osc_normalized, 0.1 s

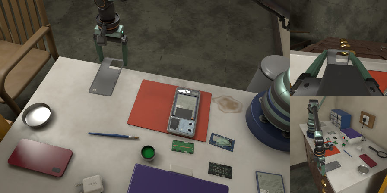R 292 -462 7, 0 0 -100, -72 69 0, 75. Camera 504 103 582, -31 -52 -80, -86 51 0

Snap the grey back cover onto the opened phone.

[0.000, 0.003, 0.019, 0.000, 0.000, 0.000, -0.82]
